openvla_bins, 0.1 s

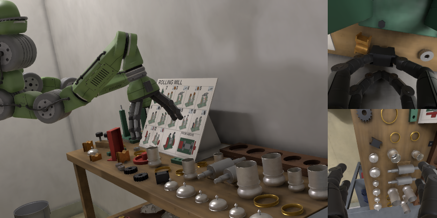R -21 49 1246, 37 93 10, 81 -37 46, 126, tips 18 -74 147, 18 74 147, -18 74 147, -18 -74 147. L -29 65 1980, 41 89 19, -55 8 83, 23, tips 18 19 145, 18 -20 145, -18 -6 146, -18 3 146. Base. Camera 430, -17 -97 -16

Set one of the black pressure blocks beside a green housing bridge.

128 128 128 128 128 128 255 128 128 128 128 128 128 128 128 128 128 128 128 127 121 127 128 128 128 17 128 128 128 128 129 127 128 129 127 128 127 127 128 128 128
